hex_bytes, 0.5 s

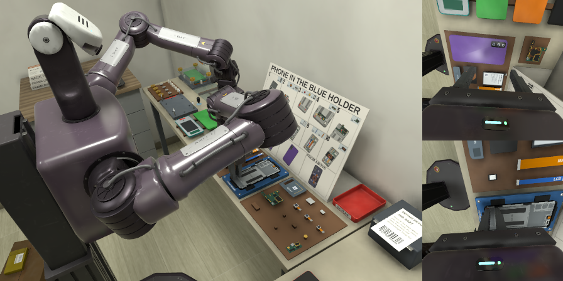R 4 692 753, 0 100 0, 89 0 45, 11. L 2 626 983, 0 100 0, 89 0 46, 81. Base. Camera 723, -7 58 81, 99 11 0

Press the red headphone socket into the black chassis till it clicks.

7F48106EE7F680D7FFDA580480F80A800800800438800800800
